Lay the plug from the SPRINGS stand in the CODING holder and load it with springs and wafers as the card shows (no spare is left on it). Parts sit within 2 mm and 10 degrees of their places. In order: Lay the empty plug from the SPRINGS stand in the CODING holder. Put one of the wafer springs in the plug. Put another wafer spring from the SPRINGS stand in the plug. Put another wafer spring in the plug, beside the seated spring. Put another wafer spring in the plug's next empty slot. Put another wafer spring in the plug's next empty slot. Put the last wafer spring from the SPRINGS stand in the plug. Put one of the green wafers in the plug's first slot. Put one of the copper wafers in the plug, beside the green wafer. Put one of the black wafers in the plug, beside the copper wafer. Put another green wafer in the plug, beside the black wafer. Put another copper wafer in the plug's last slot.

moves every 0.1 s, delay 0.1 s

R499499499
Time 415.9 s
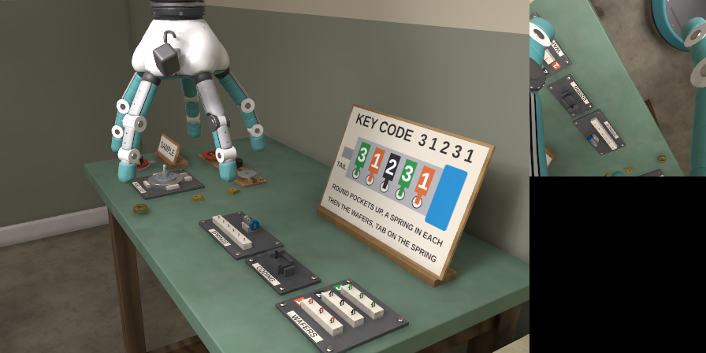C521 R477548395500600500439500579158t500410647i585472647m553573647r447573647l415472647e409413373

B504498500
B514494500
B524489500
B528488500
B523490500
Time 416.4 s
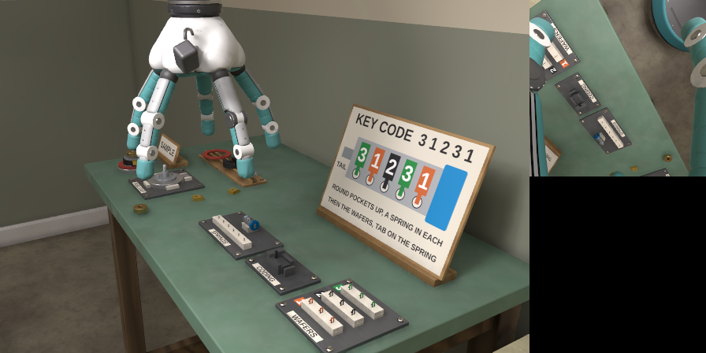C521 R483548397500600500439500579158t500410647i585472647m553573647r447573647l415472647e414413375

hold
hold
hold
hold
hold
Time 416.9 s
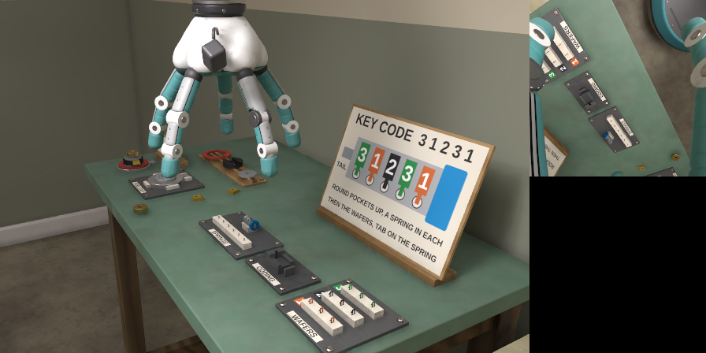C521 R487547397500600500439500579158t500410647i585472647m553573647r447573647l415472647e420412376

hold
hold
R499499499
hold
hold
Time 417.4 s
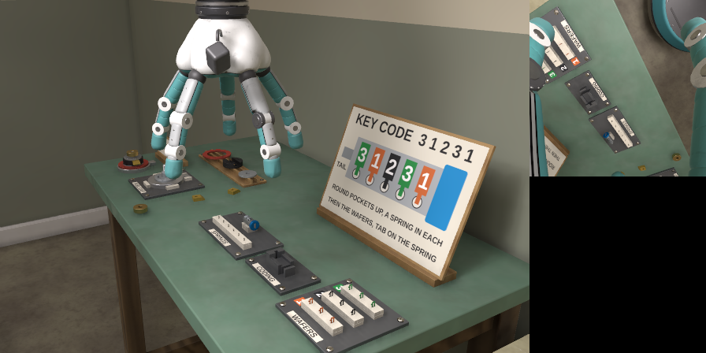C521 R488548398500600500439500579158t500410647i585472647m553573647r447573647l415472647e420413376

hold
Ri505499498l495499498
Ri513496493l487496493
Ri519494489l481494489
Ri518494488l482494488
Ri513496491l487496491
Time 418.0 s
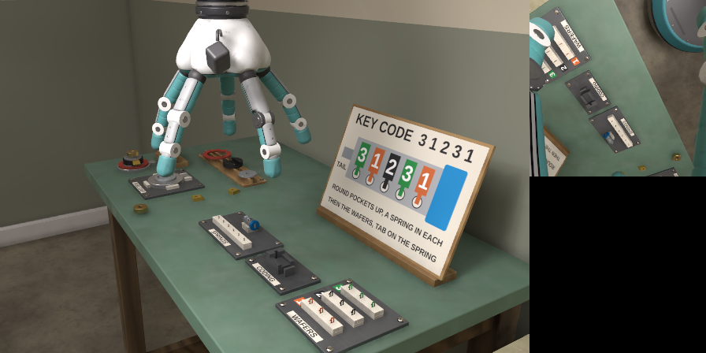C521 R488548398500600500439500579158t500410647i599468639m553573647r447573647l401468639e420413376

Ri509497493l491497493
Ri506498495l494498495
Ri505498496l495498496
Rt500502500m499499500r501499500
R499500501500501500500t500505500m497496500r503496500
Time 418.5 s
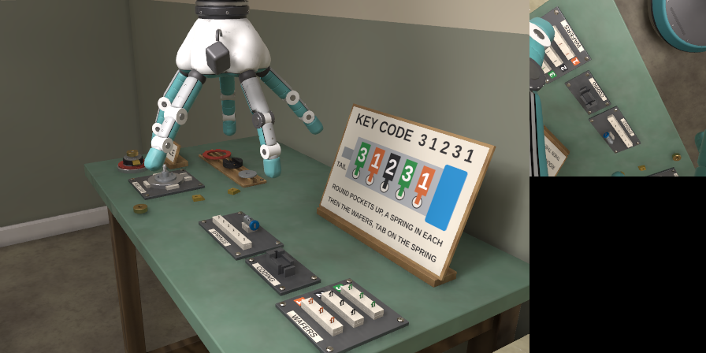C521 R488548398500600500439500579158t500410647i613463629m553573647r447573647l387463629e420413376

R499502503500502500500t500508500m495493500r505493500
R499503505500503500500t500510500m494492500r506492500
R499504506500505500500t500510500m494492500r506492500
R499505508500507500500t500508500m494491500r506491500
R499506509500508500500t500506500m494491500r506491500
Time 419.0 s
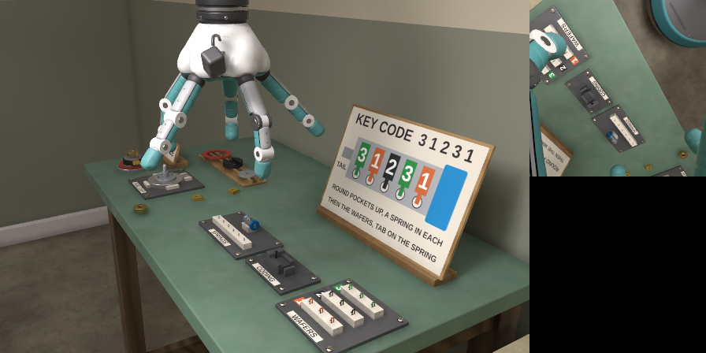C521 R488550401500600500444500583137t500423647i613463629m545562647r455562647l387463629e421413377

R499507512500509500500t500505500m494491500r506491500
R499508515501511500500t500506500m494491500r506491500
R499510517501512499500t500507500m493491500r507491500
R499510517500513499500t500508500m493491500r507491500
R499510517500514500500t500508500m493491500r507491500
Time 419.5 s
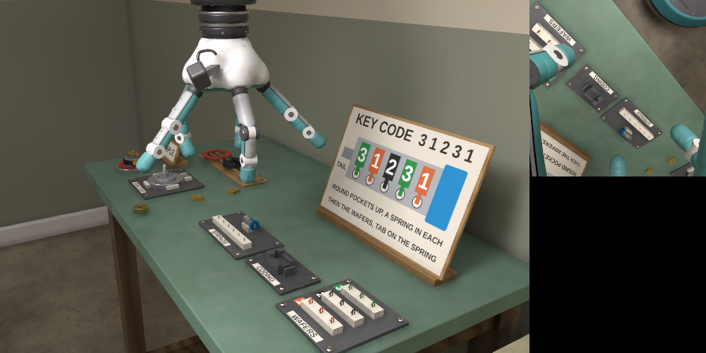C521 R488555409500600500462500592109t500433647i613463629m536549647r464549647l387463629e424416382

R499510518500515500500t500508500m493491500r507491500
R499511518500516500500t500508500m493491500r507491500
R498511517501517500500t500508500m493490496r507490496
R498510517501517500500t500509500m493490492r507490492
R498510517500517500500t500510500m493491489r507491489
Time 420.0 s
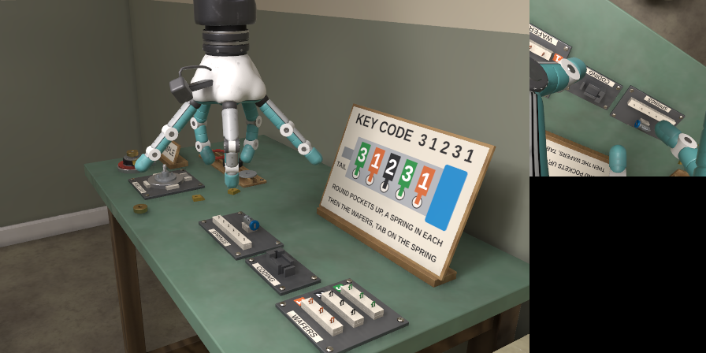C521 R488561419500600500491500600078t500446647i613463629m525535645r475535645l387463629e428420388

R499511517500518500500t500511498m494492489r506492489
R499511518500518500500t500511494m494492493r506492493
R499511517500518500500t500511490m494491496r506491496
R499510517501518499500t500511488m495492499r505492499
R499510517501518499500t500510491m497495499r503495499
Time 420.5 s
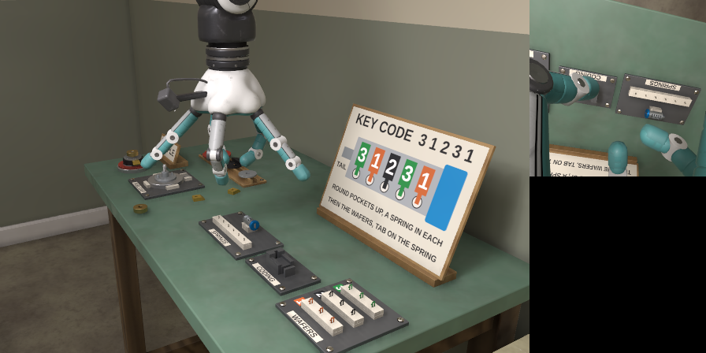C521 R487567429500600499524501597044t500463639i613463629m516522633r484522633l387463629e431426394

R499510517500518500500t500510495m498497500r502497500
R499511517500518500500t500508499
R499511517500517500500t500506500
R498511517501516500500t500500501
R499511516501516500500t500503500
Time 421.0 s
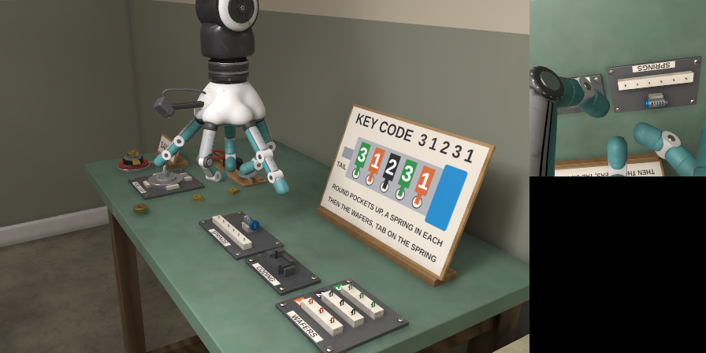C521 R487573439500600499555501584029t500476633i613463629m513518633r487518633l387463629e433431401

R499512516500515500500
R499512516500514500500t500503499
R499513515501514499500
R499513515501513499500
R499514514500511500500
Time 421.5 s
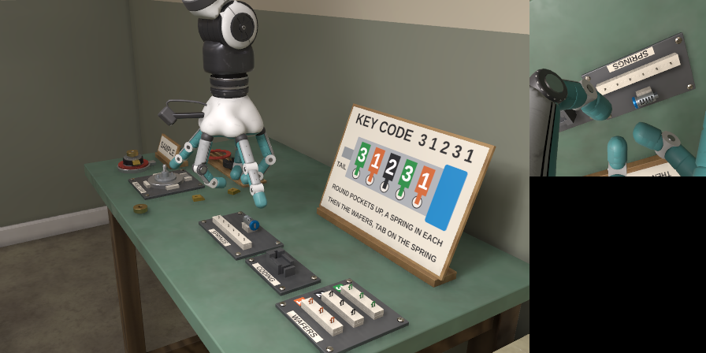C521 R486580448500600500576500565028t500478633i613463629m513517633r487517633l387463629e435438407

R499514512500509500500
R499512510501508500500
R499510508501507500500
R500508506500505500500
R500507504500504500500
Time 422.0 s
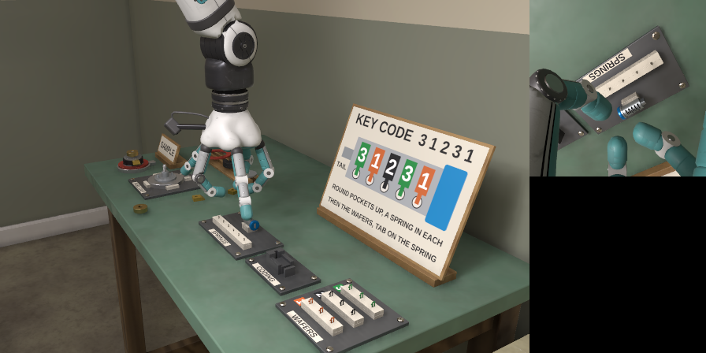C521 R486587454500600500585500553028t500478632i613463629m513517633r487517633l387463629e437445412

R500504504
R499504503
R499503502
R500502501
R500501501
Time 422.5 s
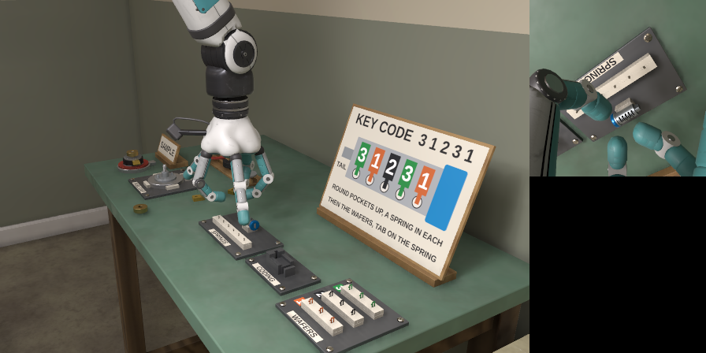C521 R486590456500600500586500550028t500478632i613463629m513517633r487517633l387463629e437448414

R500501501
R500501500
R500501500
hold
R499500499
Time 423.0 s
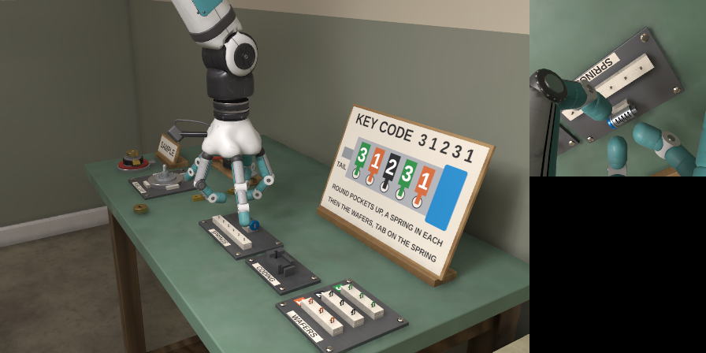C521 R486591457500600500586500550028t500478632i613463629m513517633r487517633l387463629e438449415

hold
hold
R500499499
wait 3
R500498498
hold
hold
R499499498
hold
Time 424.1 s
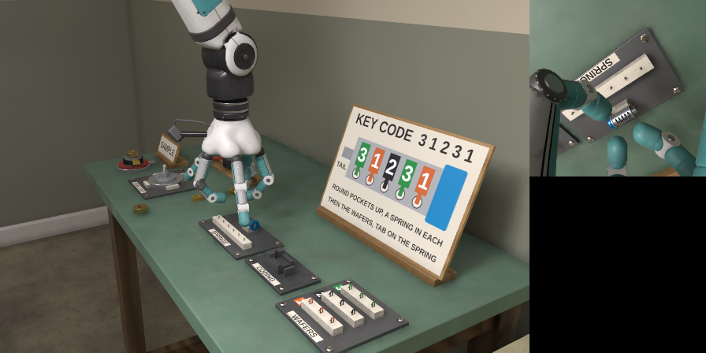C521 R486591457500600500586500550028t500478632i613463629m513517633r487517633l387463629e438449415

hold
R505502499
R510506499499500499500
R515512499497500499500
R518516500497500499500
